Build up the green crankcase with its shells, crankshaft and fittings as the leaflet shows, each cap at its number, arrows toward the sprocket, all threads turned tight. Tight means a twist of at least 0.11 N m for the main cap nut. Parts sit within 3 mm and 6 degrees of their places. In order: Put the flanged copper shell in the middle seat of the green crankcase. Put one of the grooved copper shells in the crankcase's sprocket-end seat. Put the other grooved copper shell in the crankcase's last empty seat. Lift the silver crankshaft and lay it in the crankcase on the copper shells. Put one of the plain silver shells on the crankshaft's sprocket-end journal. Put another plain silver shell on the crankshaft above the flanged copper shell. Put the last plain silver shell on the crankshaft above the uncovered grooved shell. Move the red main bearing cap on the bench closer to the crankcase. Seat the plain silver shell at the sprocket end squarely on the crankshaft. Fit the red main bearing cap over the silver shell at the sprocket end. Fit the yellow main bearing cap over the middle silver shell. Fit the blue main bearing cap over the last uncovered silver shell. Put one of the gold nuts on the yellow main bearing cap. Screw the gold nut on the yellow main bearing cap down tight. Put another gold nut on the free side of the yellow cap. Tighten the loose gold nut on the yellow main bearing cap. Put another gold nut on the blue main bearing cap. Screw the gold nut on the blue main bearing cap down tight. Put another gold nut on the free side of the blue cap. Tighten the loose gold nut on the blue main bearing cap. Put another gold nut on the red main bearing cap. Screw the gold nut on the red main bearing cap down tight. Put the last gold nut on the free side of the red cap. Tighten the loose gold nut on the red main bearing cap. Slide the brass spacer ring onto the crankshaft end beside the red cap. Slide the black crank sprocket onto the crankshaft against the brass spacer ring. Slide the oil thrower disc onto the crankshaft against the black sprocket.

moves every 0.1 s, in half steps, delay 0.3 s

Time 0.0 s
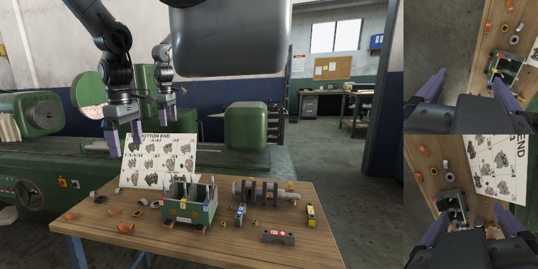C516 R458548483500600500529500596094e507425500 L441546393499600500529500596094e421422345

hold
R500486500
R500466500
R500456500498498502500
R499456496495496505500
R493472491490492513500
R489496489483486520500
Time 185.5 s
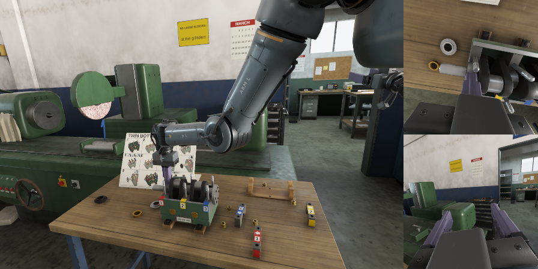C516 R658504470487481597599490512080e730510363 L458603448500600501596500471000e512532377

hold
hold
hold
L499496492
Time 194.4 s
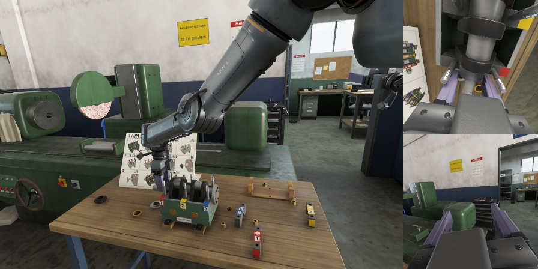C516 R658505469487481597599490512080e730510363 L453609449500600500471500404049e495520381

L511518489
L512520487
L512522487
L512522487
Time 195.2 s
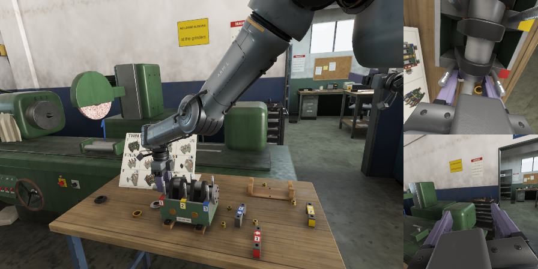C516 R658505470487481597599490512080e730510363 L453610448500600502471502404049e495521380

L509514491
L507510493
L504506497
L502504498
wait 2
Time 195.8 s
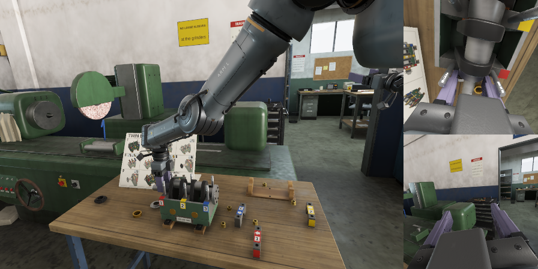C516 R658505469487481597599490512080e730510363 L453610448500600501472501404049e495521380

L500500500500500500500
hold
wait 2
L500500500500500500513
hold
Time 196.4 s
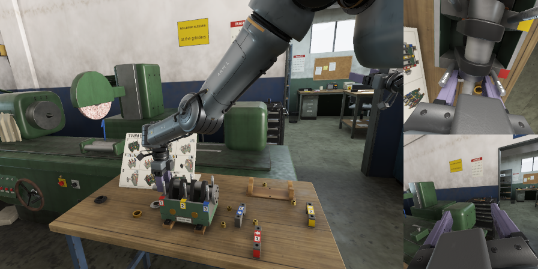C516 R658505469487481597599490512080e730510363 L453610448500600500471500404049e495520381

hold
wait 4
L500490500
L498476500
L498470500
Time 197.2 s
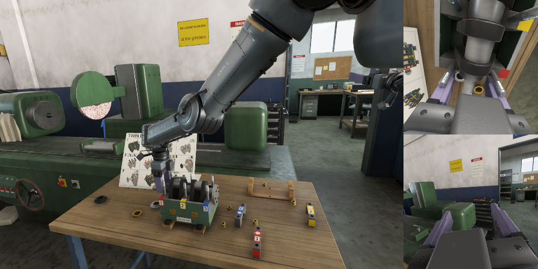C516 R658505469487481597599490512080e730510363 L453610448500600501471500404062e495520381

L498470500
L498480500498500500500
L498492500
hold
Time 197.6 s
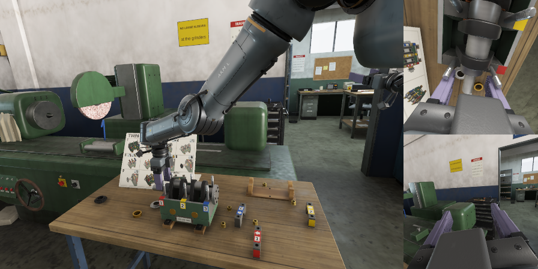C516 R658505469486481597599490512080e730510363 L453605449500600501471501404062e495521380

hold
L500510500502500500494
L502520500506500499500
L502524498506498499500
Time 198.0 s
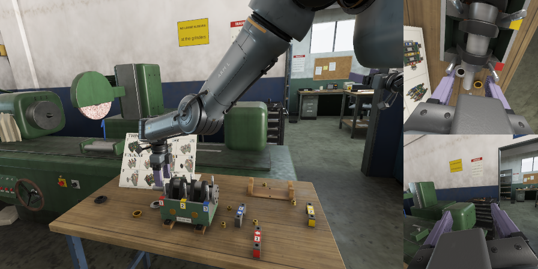C516 R658505469487481597599490512080e730510363 L452603449500600500471500404062e495521380

L502524498504500499500
L500518502504500499500
L498512502
L500508500
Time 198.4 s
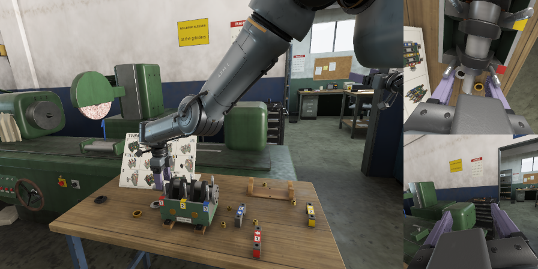C516 R658505469487481597599490512080e730510363 L453606448500600503472503404062e495521379

hold
hold
hold
L500500500500500500496
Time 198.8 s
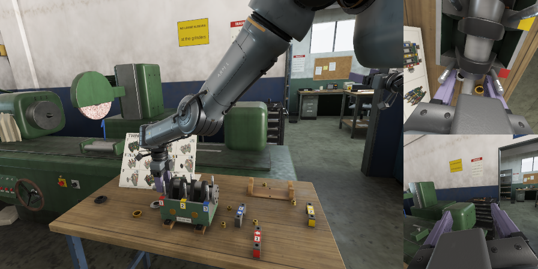C516 R658505469487481597599490512080e730510363 L453609448501600505472505404056e495521379

hold
hold
L500500500500500500496
L500500500500500500496
L500500500500500500496
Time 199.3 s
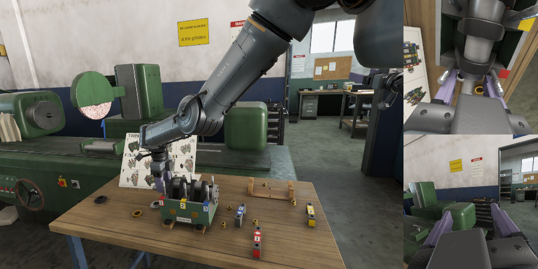C516 R658505469487481597599490512080e730510363 L453609448501600505472505404052e495521379

hold
L500500500500500500496
hold
L500500500496500501500
L502498500494500501500
L502498500494500501500
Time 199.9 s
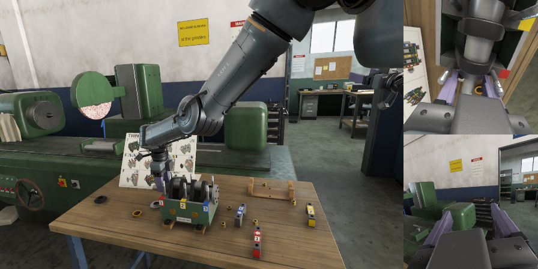C516 R658505469487481597599490512080e730510363 L453609448501600505472505404048e495521379

L502500500494500501500
L502500500494500503500
L500500500494500503500
hold
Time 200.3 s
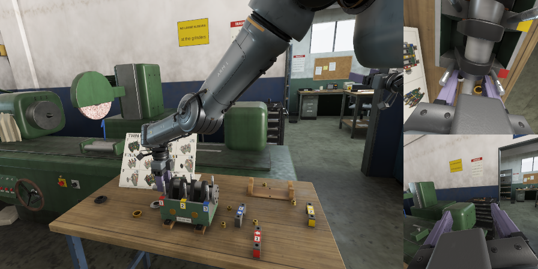C516 R658505469487481597599490512080e730510363 L453609448500600500472500404048e495520381

L500500500
hold
hold
L500500500500500500510
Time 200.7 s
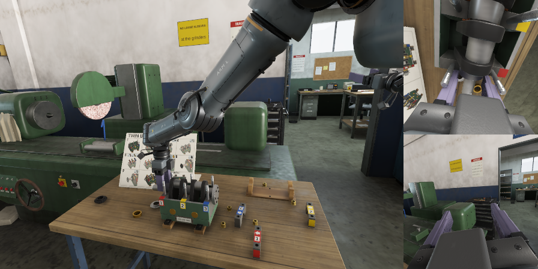C516 R658505469487481597599490512080e730510363 L453609448498600497472497404048e495519382

hold
hold
hold
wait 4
L502492500502500498500
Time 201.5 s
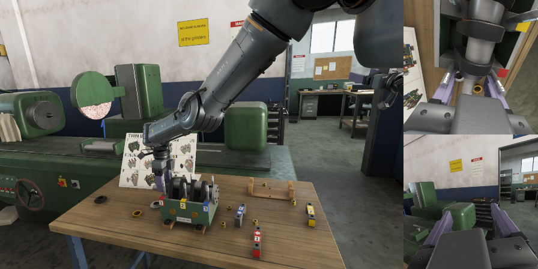C516 R658505469487481597599490512080e730510363 L453609448498600497472497404058e495519382

L502478500504500499500
L500468500504500499500
L500466500504500497500
L500474500
hold
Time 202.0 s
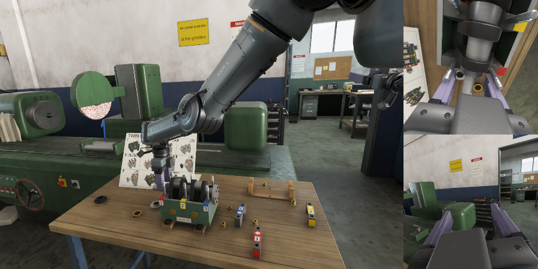C516 R658505469486481597599490512080e730510363 L453606448499600499472499404058e495520381

L500498500500500500500
L500500500
hold
L500508500500500500497
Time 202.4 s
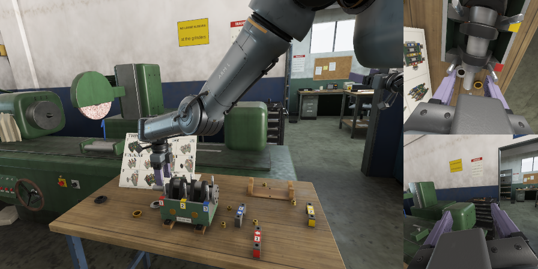C516 R658505469487481597599490512080e730510363 L453602448500600501471501404058e495521379

L498518500502500500500
L498524500504500499500
L498528498506500499500
L498524500
L498518500
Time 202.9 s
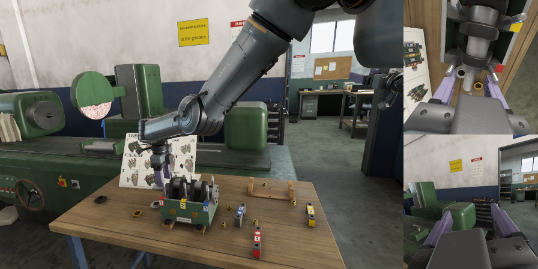C516 R658505469487481597599490512080e730510363 L453604449500600501471502404058e495521379

L500510502
hold
hold
hold
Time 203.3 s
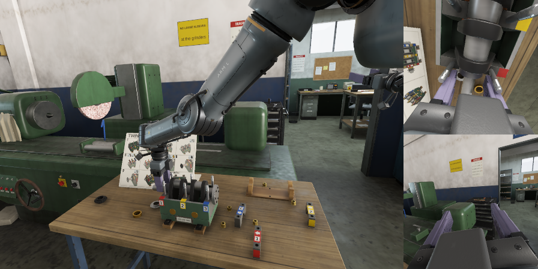C516 R658505469487481597599490512080e730510363 L453609448501600504472504404055e494521379

hold
L500500500500500500493
hold
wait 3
L500500500500500500493
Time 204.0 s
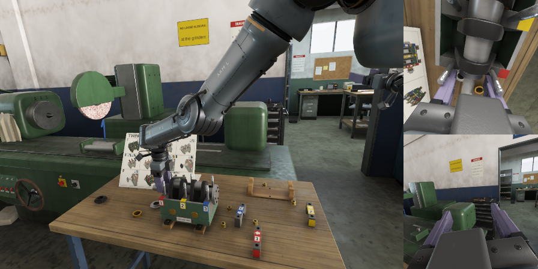C516 R658505469487481597599490512080e730510363 L453609448501600504472504404055e494521379

hold
L500500500500500500493
hold
L500498500496500501500
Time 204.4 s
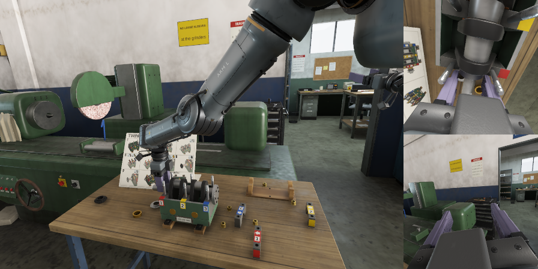C516 R658505469487481597599490512080e730510363 L453609448501600504472504404048e494521379

L500498500494500501500e505500509
L500498500494500501500
L502498500494500503500
L500496500494500503500
L500496502496500501500
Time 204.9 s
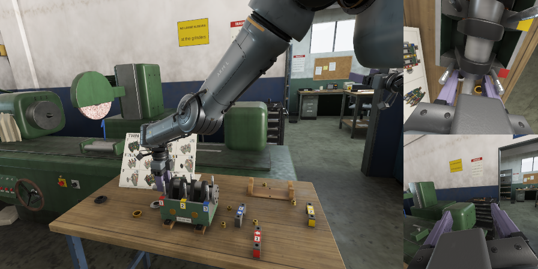C516 R658505469487481597599490512080e730510363 L453609448500600502471502404048e495521380

L500498500
hold
hold
hold
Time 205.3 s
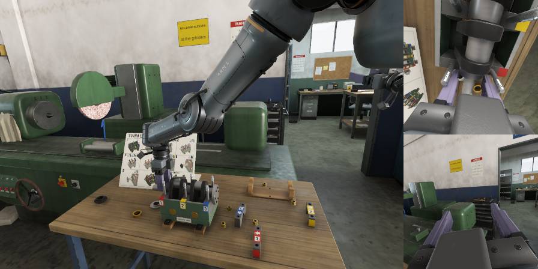C516 R658505469487481597599490512080e730510363 L453608449499600498471497404048e495520382

L500502500494500501500
L500504500492500503500
L500504500494500501500
L501508496
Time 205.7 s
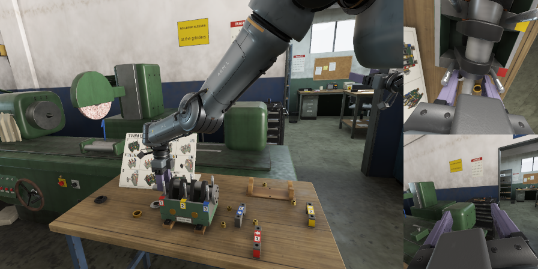C516 R658505469487481597599490512080e730510363 L453609448498600497471496404048e495520383

L503512494
L505516493
L507518491
L507520491
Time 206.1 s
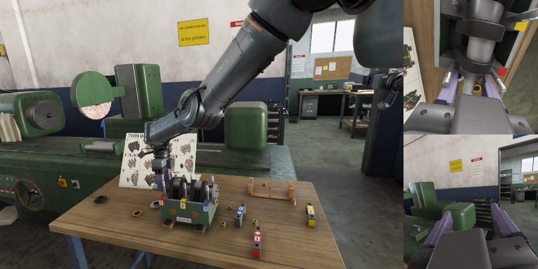C516 R658505469487481597599490512080e730510363 L453609449498600493471493404048e495518384

hold
hold
L505510493500500500500
L505506495502500500500
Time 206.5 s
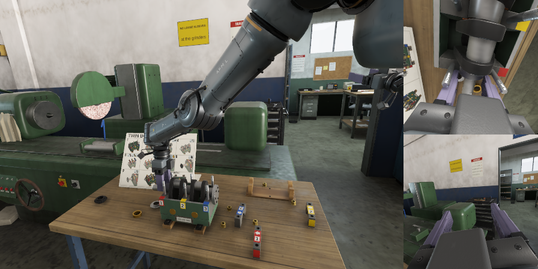C516 R658505470487481597599490512080e730510363 L453610449498600494471494404049e495519384

L503502496504500499500
L500498498504500499500
L498496500
hold
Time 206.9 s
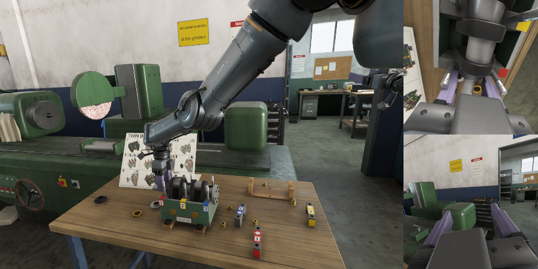C516 R658505469487481597599490512080e730510363 L453610448498600496472495404049e495519383

hold
hold
L500500500502500500510
L500500500502500500509
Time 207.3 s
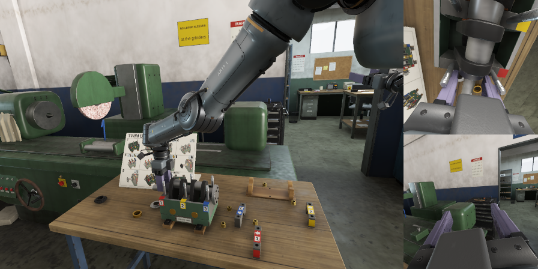C516 R658505469486481597599490512080e730510363 L453609448499600497472497404049e495520382

hold
hold
hold
hold
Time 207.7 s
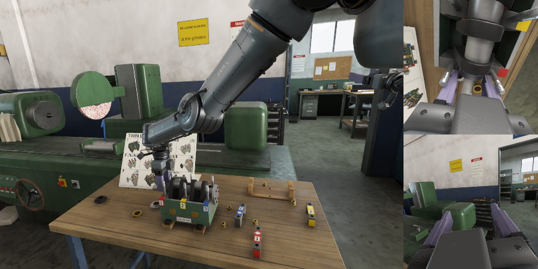C516 R658505469487481597599490512080e730510363 L453609448499600498472498404049e495520381

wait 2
L500498500
L500484502502502498500
L502468502
L500460500504500499500
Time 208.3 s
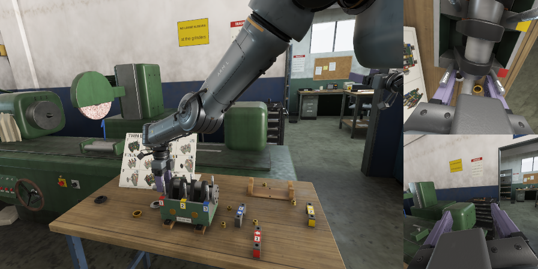C516 R658505469487481597599490512080e730510363 L453609448499600498472498404058e495520381

L500464500504500499500
L498480498
hold
hold
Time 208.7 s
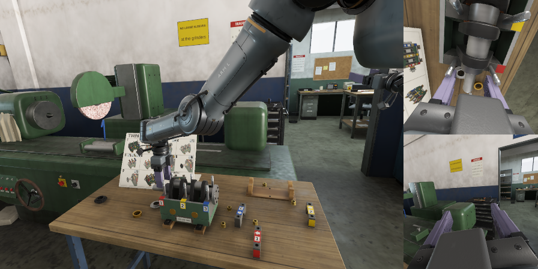C516 R658505469486481597599490512080e730510363 L453603449500600501471500404058e495522379

L500500502
Le516512498
Le531522496
Le533524496
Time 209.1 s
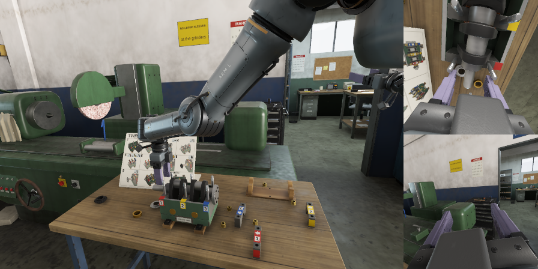C516 R658505469487481597599490512080e730510363 L453601448500600501471501404058e495522379

Le529520498
Le527518497
Le527514497
L502490498500500500486
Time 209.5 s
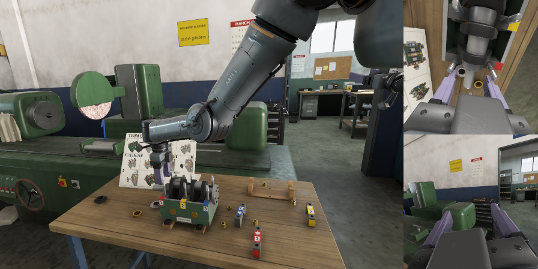C516 R658505469487481597599490512080e730510363 L453601449500600501471501404058e500525379

L500470498
L500460498
L506464499500496500500
L523476491500488500500
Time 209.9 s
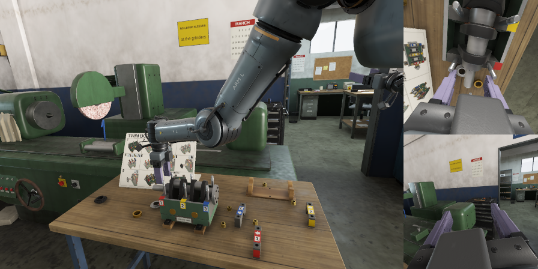C516 R658505469487481597599490512080e730510363 L453598448500600501471501404057e506529378

L549486478500476500500
L573496465500464500500
L588500459498456500500
L592498458498452498500
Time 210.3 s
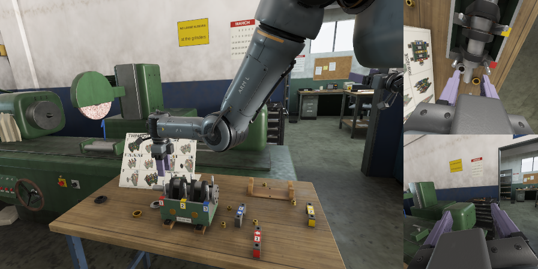C516 R658505469487481597599490512080e730510363 L456592447500600502477502403044e510531378

L594496458500452498500
L595496456500452500500
L595498456498452500500e560518427
L595498456498452498500
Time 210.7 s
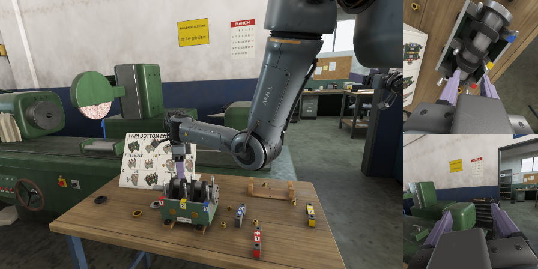C516 R658505469487481597599490512080e730510363 L478590437500600502515502401044e532541365

L595498456498454498500
L594500458500454500500
L592506458500454500500
L593512456500454498500
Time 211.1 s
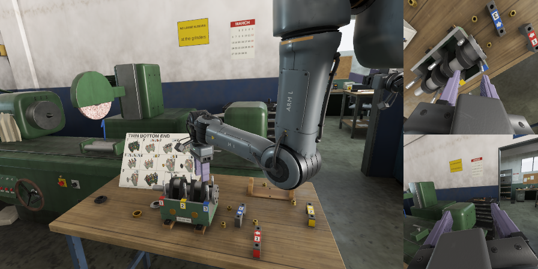C516 R658505469487481597599490512080e730510363 L496590428500600501546501411044e542544353

L592520458500454498500
L588532459498454498500
L582542460498458498500
L575556465500462500500
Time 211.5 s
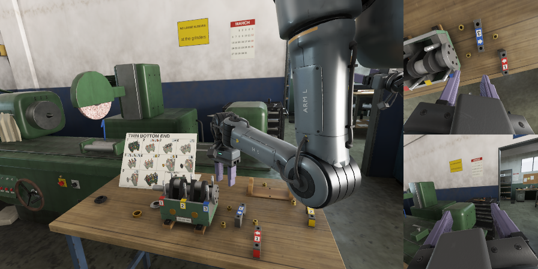C516 R658505469486481597599490512080e730510363 L517591418500600501575501433044e548543335

L564572470500468500500
L548584476500474498500
L534590484500482498500
L521582491500490500500
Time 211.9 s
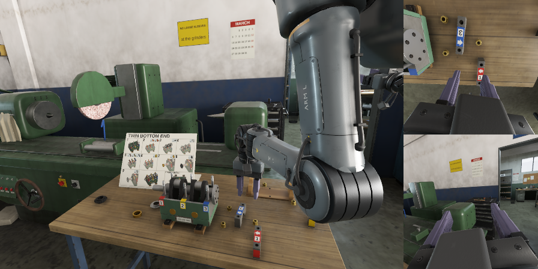C516 R658505469487481597599490512080e730510363 L536604409500600500592500462044e543540319

L508562497
L502536498
L502514498
hold
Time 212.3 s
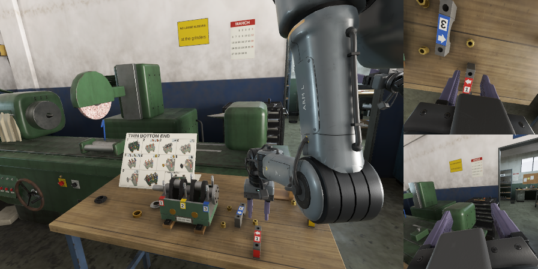C516 R658505469487481597599490512080e730510363 L541621406500600500596500471044e544540319

hold
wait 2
L498514500
L496528499
L496534499
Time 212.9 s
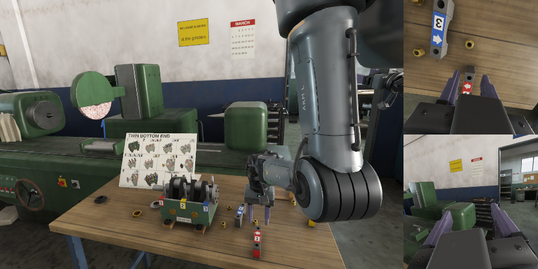C516 R658505469487481597599490512080e730510363 L542624406500600500596500471044e544540320

L498536500
L500532500
L500526500
L500514500
